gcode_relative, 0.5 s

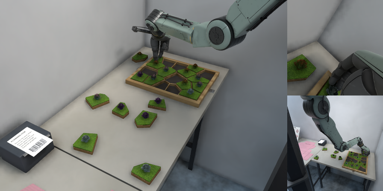R 715 74 45, 0 0 -100, 73 -68 0, 26, tips 19 34 149, 31 79 149, 8 78 150, -14 51 69. Base. Camera -337 622 671, 73 -33 -59, -40 -92 2

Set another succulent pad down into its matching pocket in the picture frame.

G91 G1 X0.0 Y0.0 Z0.0 A0.0 B0.0 C0.0 S32.3
M100 (thumb) -0.2 -9.4 0.8
M100 (index) 0.6 6.3 0.8
M100 (middle) 0.1 6.7 1.1
